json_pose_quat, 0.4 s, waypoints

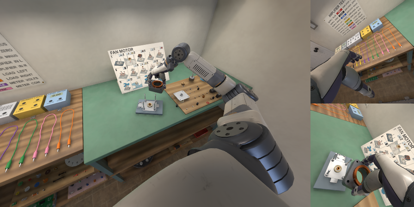R 520 -358 151, 0 0 -100, 84 55 0, 80, tips 15 0 126, 23 95 126, 6 95 125, -10 42 56, -22 41 51. L 381 399 304, 0 0 -100, -100 0 0, 96, tips 15 12 123, 21 -106 124, 4 -106 125, -13 -107 122, -28 -104 102. Base. Camera 115 -48 530, 55 -40 -73, -59 -81 0
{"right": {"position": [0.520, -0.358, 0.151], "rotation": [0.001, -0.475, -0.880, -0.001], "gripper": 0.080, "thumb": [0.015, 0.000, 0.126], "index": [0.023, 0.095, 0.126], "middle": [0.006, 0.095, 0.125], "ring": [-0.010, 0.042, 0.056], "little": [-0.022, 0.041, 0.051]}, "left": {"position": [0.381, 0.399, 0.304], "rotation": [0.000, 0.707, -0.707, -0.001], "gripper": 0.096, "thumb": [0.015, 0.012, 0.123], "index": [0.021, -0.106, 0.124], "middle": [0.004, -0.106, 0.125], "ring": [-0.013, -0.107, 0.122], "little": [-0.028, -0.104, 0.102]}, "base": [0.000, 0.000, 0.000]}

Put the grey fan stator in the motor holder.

{"right": {"position": [0.505, -0.290, 0.141], "rotation": [0.005, -0.351, -0.936, -0.004], "gripper": 0.066, "thumb": [0.016, 0.035, 0.125], "index": [0.023, 0.079, 0.128], "middle": [0.005, 0.074, 0.123], "little": [-0.021, 0.041, 0.051]}, "left": {"position": [0.380, 0.400, 0.304], "rotation": [0.000, 0.707, -0.707, 0.000]}}
